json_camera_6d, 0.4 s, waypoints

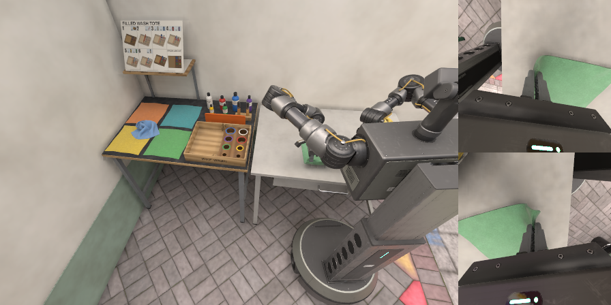R 676 43 1254, -7 72 69, -16 68 -72, 4. L 477 39 1284, 17 73 66, 17 -68 71, 4. Base. Camera 1855, -6 -67 -74
{"right": {"position": [0.676, 0.043, 1.254], "rotation": [0.985, 0.162, -0.062, -0.157, 0.680, -0.717], "gripper": 0.004}, "left": {"position": [0.477, 0.039, 1.284], "rotation": [-0.972, 0.009, 0.234, 0.166, -0.681, 0.713], "gripper": 0.004}, "base": [0.000, 0.000, 0.000]}

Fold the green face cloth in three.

{"right": {"position": [0.680, 0.018, 1.277], "rotation": [0.985, 0.167, -0.037, -0.132, 0.609, -0.782], "gripper": 0.002}, "left": {"position": [0.479, 0.021, 1.302], "rotation": [-0.975, 0.036, 0.221, 0.154, -0.605, 0.781], "gripper": 0.003}, "base": [0.000, 0.000, 0.000]}
